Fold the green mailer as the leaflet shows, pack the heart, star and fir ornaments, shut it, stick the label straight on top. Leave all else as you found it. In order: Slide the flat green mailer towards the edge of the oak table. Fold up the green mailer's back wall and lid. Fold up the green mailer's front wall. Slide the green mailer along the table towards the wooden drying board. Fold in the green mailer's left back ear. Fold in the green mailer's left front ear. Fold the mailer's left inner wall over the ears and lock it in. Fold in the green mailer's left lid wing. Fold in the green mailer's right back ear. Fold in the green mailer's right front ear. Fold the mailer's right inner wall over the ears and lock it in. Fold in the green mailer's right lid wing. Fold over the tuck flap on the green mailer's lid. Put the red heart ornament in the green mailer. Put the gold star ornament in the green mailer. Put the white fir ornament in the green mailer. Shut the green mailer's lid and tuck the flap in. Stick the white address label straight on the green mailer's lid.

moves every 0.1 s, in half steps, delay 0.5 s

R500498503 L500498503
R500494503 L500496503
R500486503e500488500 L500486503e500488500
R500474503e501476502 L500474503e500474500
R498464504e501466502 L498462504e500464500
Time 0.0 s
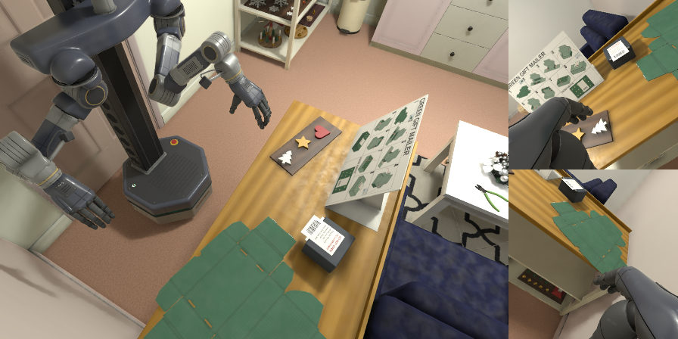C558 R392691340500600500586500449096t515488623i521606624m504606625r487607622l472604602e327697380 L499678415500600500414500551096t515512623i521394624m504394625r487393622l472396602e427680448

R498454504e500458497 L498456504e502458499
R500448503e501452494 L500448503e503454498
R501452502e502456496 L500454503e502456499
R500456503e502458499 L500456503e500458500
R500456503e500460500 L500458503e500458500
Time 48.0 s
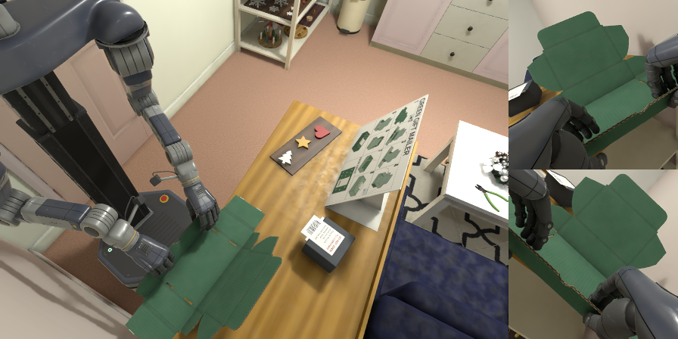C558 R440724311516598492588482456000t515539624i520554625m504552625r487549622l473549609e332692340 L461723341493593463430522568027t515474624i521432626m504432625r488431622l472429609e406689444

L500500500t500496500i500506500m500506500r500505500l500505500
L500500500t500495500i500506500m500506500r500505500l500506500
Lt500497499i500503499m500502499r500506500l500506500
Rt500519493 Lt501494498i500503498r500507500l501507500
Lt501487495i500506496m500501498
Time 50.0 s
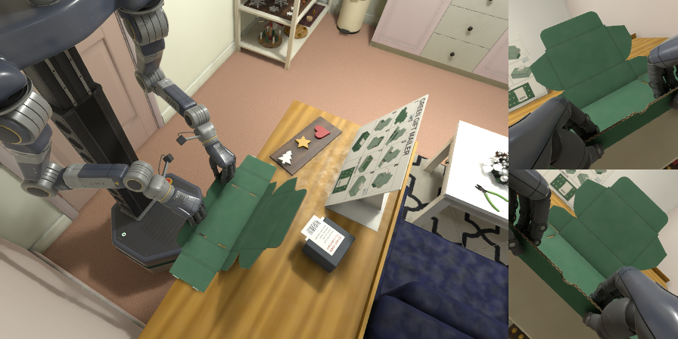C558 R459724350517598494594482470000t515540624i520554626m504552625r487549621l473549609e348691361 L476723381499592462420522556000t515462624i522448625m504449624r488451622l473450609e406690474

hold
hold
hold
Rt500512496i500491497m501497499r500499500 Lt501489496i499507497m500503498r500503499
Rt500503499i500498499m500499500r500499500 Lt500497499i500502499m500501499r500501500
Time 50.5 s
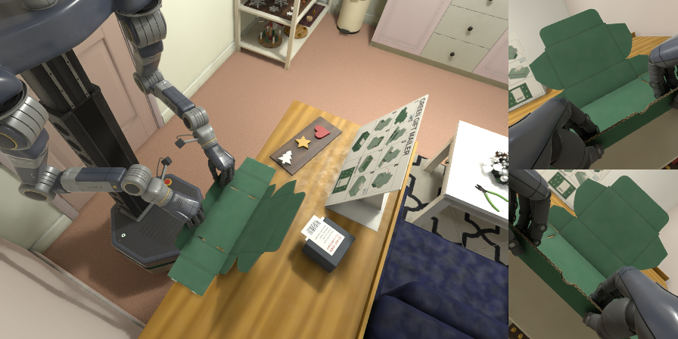C558 R458724348517598495594482470000t515540624i520554626m504552625r487549621l473549609e348692360 L476723379499593462420521556000t515462624i522448625m504449624r488451622l473450609e406690473

Rt500499500i500501500m500501500r500501500l500501500 Lt500501500i500499500m500499500r500499500l500499500
Rt500498500i499502500m500502500r500503500l500503500 Lt500502500i500498500m500497500r500497500l500497500
Rt500497500i500503500m500504500r500505500l500504500 Lt500503500i500496500m500496500r500495500l500496500
Rt500495500i500505500m500507500r500507500l500507500 Lt500505500i500493500m500493501r500493500l500493500
Rt500487500i500513500m500514500r500516500l499517501 Lt500513500i500484500m500485501r501485500l500484500
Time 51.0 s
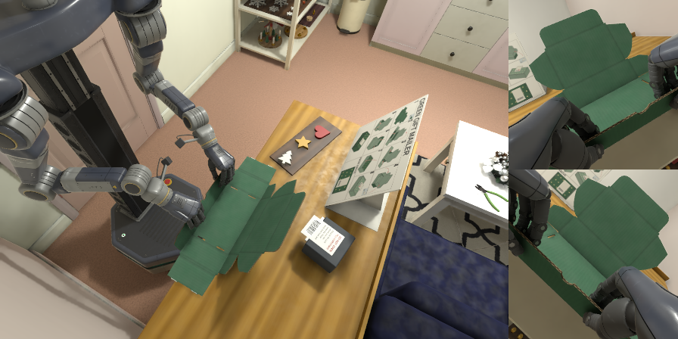C558 R458724348517598495594482470000t515540624i521554626m504552625r487549622l473549609e348692360 L476723379499593463420521556000t515462624i522448625m504449624r488451622l473450609e406690473

Rt500480500i500519500m500516500r500524500l499520501 Lt500520500i500478500m500482501r500476500l499478501
Rt500478500i500522500m500517501r501520500l499521501 Lt500525500i500474500m500474500r500474500l500473501
Rm500517500r501512500l499518500 L498500501t500519500i499480500m500478500r500481500l500478499
Rr500510500l501512499 Lr500487499l501487498
Rl501507499 Lr500493499l501493498
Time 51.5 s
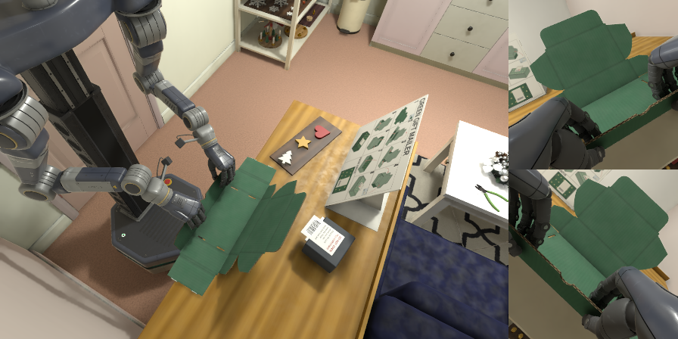C558 R458724348517598495594482470006t515536625i520558626m504556625r487554622l473554609e348692360 L476723379499593462420521556007t515466624i522444625m504444624r488446622l473446609e406690473

hold
hold
hold
hold
L497494502499500498500
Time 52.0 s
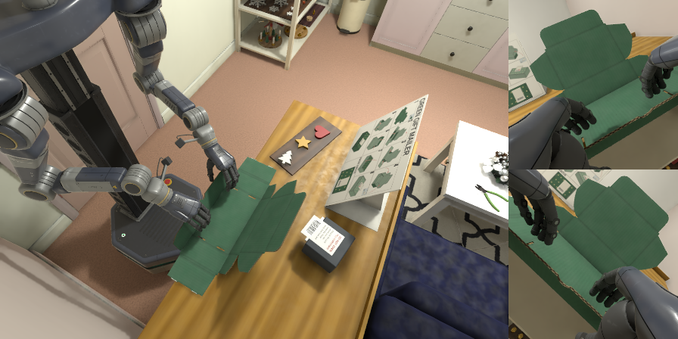C558 R458724348517598495594482470056t515511625i520583626m504582625r488579622l471583610e348692360 L476723379499593462420521556067t515494624i521412625m504412625r488414622l473414610e406690473

L491476508496502493500
L484460512493502488500
R498498501 L481452515492502486500
L485452513494506485500
L494460501502516487500
L505472493509526491500
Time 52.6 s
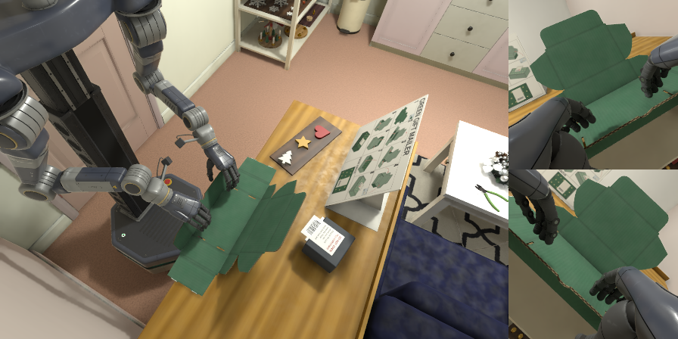C558 R458724348517598495594482470058t515510625i520583626m504583625r487584622l472586609e348692360 L476723379499593462420522556069t515496624i521411625m504411625r488411621l473409609e405689473

L515488482512530493500
L521498477516532496500
L525502475519534496500
L525500475518534495500
L522500474518532495500
